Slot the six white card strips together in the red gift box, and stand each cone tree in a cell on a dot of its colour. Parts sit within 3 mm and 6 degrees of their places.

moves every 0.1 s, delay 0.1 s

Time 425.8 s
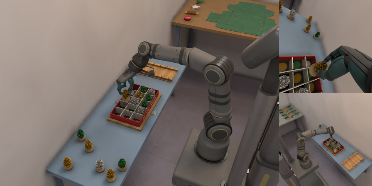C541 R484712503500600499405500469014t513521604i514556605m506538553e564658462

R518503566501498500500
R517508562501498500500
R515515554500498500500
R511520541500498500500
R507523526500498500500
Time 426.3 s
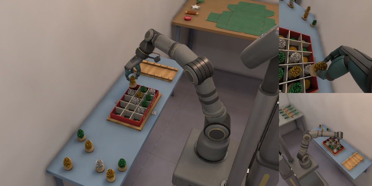C541 R492716530500600500406500466014t513521604i514556605m506538553e550664472

R504520514t502511497i500489497m500500499
R502512505500499500500
hold
hold
hold
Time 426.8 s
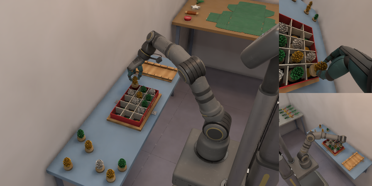C541 R493721533500600500407500464014t514521604i512556605m506538552e547666475

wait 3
R500500500
hold
hold
R498503500
R497508500
R498517500t500510498i502489497
R499523500
R500525500
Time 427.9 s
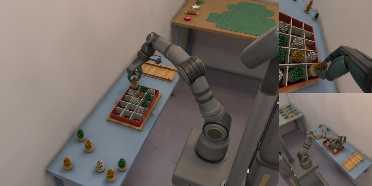C541 R492725533500600500407500464014t514520604i512556605m506538552e547667475

R499522500
R500516500
R500510500t500508498i501492498e495503499
Rt500503500i500497500
R500502500t500499500i500501500
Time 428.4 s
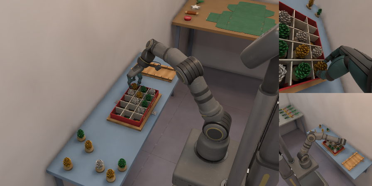C541 R492732533500600500407500464014t513520604i513556605m506538552e545668475

Rt500499500i500501500
Rt500498500i500502500
hold
hold
R500489500t500498500i500502500m500500501
R498478498500501500500t500497500i500505500m500499505
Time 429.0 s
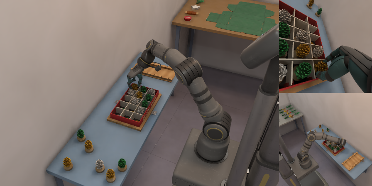C541 R492732533500600500407500464018t513517605i512559606m506538552e545668475

R489471486500503500500
R479473472500506500500m500500505
R468482457500509500500m500500505
R462490449500510500500m500500505
R458496444500510500500
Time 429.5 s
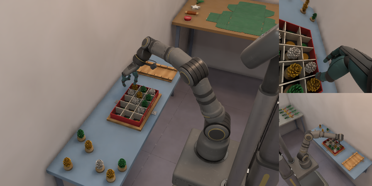C541 R483723521500600500404500473023t513515605i512563606m506537560e550663467

R457499443500510500500
R457500443500510500500
R457500443500510500500e501498478
R457499443500509500500e496501478
R457499442500509500500e492503477
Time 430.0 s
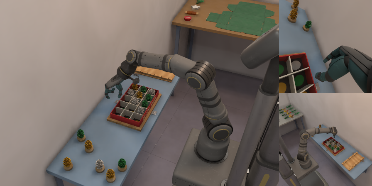C541 R463723495501600500401501488023t513515605i512563606m506537562e552661458

R457500443500510501500
R457500443500510501500
R457500443500510501500
R458500444500510500500
R461500447500510500500
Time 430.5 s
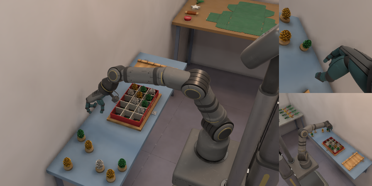C541 R446723471501600500400501502023t513515605i512563606m506537562e545665448

R465502454500510501500
R473506464500510501500e482519475
R481510475500509501500
R490509486499507500500
hold
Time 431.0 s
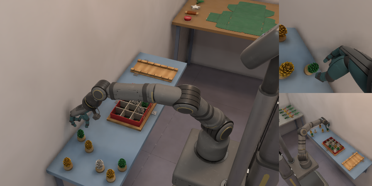C541 R436725458501600500401501514023t513515605i512563606m506537562e538672438

hold
R500499501500500501500
hold
hold
hold
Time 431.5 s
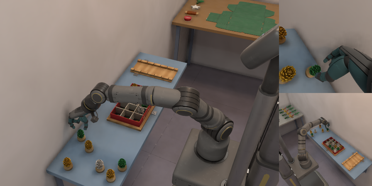C541 R436726457500600500401500515023t513515605i512563606m506537562e538672438

R500509501
R500518501
R500523501
R500519501t500503500i500496500
R501513501t500505500i500494500
R501507501t500505500i500494500
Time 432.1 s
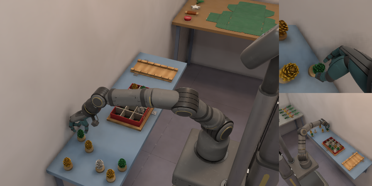C541 R436733457500600500401500515019t513517605i513561606m506537562e537673437

Rt500505500i500494500
Rt500504500i500493500
R500500501t500502499i501496499
Rt500506499i501492498m500500499
Rt501511497i502489496m500500497
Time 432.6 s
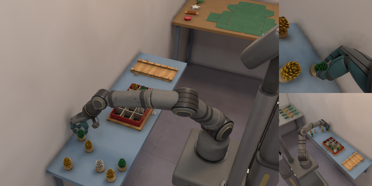C541 R436734458500600500401500515015t513519605i513556606m506537562e537673437

hold
Rt501513497i502489497m500500497
Ri501489497m500500497
R500495501
R500487501500499500500m500500497
R504477505500497500500
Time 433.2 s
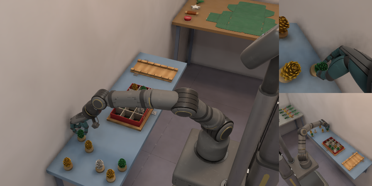C541 R436733458500600500401500515014t513520604i512556605m506537557e537673438

R511469512500493500500
R522468523500490500500m500500498
R533473534500488500500
R540482542500487500500
R545490546500487499500m500501498e530480526
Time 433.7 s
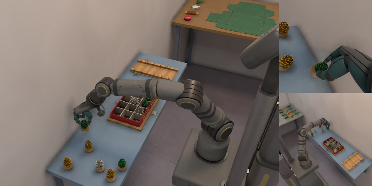C541 R443722465500600500400500504014t513520604i512556605m506537554e546665446

R546496547500487499500
R547499547500488499500
R546499547500488500500
R546500547500488500500
R543499544500487500500
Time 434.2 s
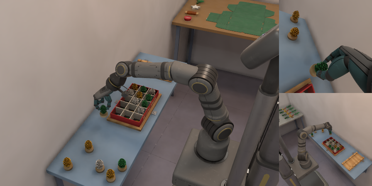C541 R463720485500600501401500486014t513520604i512556605m506538552e557659456

R538500540500487499500
R531501533500487499500
R524503526500487499500
R516503517500490500500
R509502509
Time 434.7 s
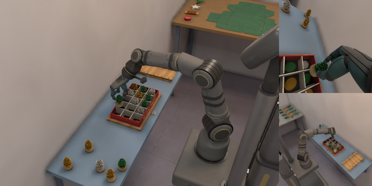C541 R477721500500600501406500466014t513520604i512556605m506538552e558659460

hold
R501501501500499499500
hold
hold
R499511501
